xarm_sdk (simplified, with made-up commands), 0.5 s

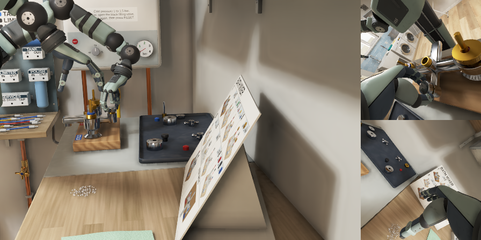R 403 -210 248, 0 0 -100, 100 0 0, 81, tips 13 -10 103, 18 89 104, 3 90 105, -11 90 102. L 468 158 106, 0 1 -100, 70 71 1, 31, tips 14 -17 105, 21 -60 106, 5 -60 105, -9 -34 52. Base. Camera 500 -1258 433, 14 95 -26, 99 -15 -2
right.set_servo_cartesian([402.7, -209.9, 248.3, -179.9, 0.0, 90.0])
right.set_gripper_position(850)
right.move_thumb(12.5, -10.3, 103.3)
right.move_index(17.8, 89.0, 104.3)
right.move_middle(3.3, 89.6, 105.3)
right.move_ring(-10.6, 89.9, 102.2)
left.set_servo_cartesian([468.4, 158.1, 106.3, 179.5, -0.2, 135.6])
left.set_gripper_position(327)
left.move_thumb(13.5, -16.7, 104.5)
left.move_index(20.9, -60.2, 105.5)
left.move_middle(5.5, -60.3, 105.5)
left.move_ring(-8.6, -34.2, 51.7)
base.move(0.0, 0.0, 0.0)

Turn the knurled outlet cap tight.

right.set_servo_cartesian([402.4, -209.8, 248.3, -180.0, 0.0, 90.0])
left.set_servo_cartesian([468.1, 159.0, 106.5, 180.0, 0.4, 197.5])
left.set_gripper_position(310)
left.move_thumb(12.5, -18.6, 104.5)
left.move_index(20.2, -58.6, 105.6)
left.move_middle(5.5, -59.7, 105.5)
left.move_ring(-8.6, -34.1, 55.1)
base.move(-0.1, 0.0, 0.0)
